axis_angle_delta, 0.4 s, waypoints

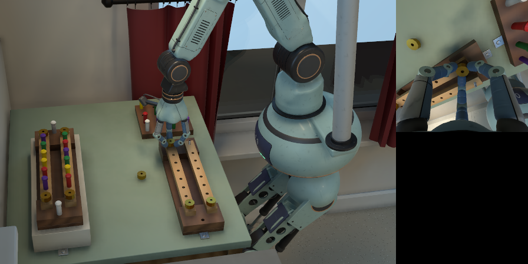R 358 64 70, 1 0 -100, -90 -44 0, 22, tips 0 -19 146, 18 10 146, -16 9 146. Base. Camera 659 1476 1155, -21 -78 -59, -97 22 5

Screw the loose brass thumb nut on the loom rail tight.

position: 0.0 0.0 0.1; rotation: 0.00 0.00 1.00 15.4; gripper: 3.8; thumb: 0.0 -0.8 0.1; index: 0.6 0.3 0.0; middle: -0.7 0.4 0.0
base: 0.0 0.0 0.0
